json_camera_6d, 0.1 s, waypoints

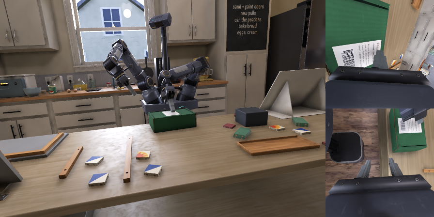R -177 -92 1078, 59 78 19, 21 7 -97, 50. L 54 6 938, 20 86 -48, 13 -50 -85, 0. Base. Camera 1142, -6 -97 -22
{"right": {"position": [-0.177, -0.092, 1.078], "rotation": [0.778, -0.616, 0.122, 0.210, 0.072, -0.975], "gripper": 0.050}, "left": {"position": [0.054, 0.006, 0.938], "rotation": [0.972, -0.108, 0.208, 0.127, -0.503, -0.855], "gripper": 0.000}, "base": [0.000, 0.000, 0.000]}

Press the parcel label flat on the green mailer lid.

{"right": {"position": [-0.177, -0.092, 1.077], "rotation": [0.779, -0.614, 0.125, 0.209, 0.066, -0.976], "gripper": 0.050}, "left": {"position": [0.047, 0.003, 0.966], "rotation": [0.973, -0.106, 0.206, 0.124, -0.510, -0.851], "gripper": 0.000}, "base": [0.000, 0.000, 0.000]}
